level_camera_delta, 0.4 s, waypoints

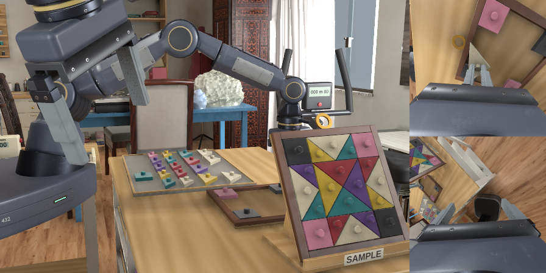R -104 72 464, 19 92 34, -41 39 -82, 110. L 223 317 1124, 0 100 1, -85 0 -52, 14. Base. Camera 1197, 0 19 98, 100 1 0

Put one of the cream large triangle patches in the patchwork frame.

R500500500500500500500 L516514474500530500497 B500500500
